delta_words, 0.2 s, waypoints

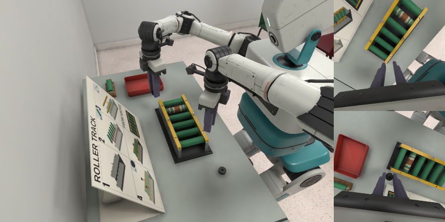R -65 578 712, 0 100 0, 50 -1 -87, 25. L 132 568 512, 1 100 -1, 48 0 88, 27. Base. Camera 1495, -2 70 72, 100 3 0

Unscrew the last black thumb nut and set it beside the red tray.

R left 21 down 20 away 48 cw 9 close 25 L left 22 down 1 away 53 tipaway 1 cw 22 B500500500
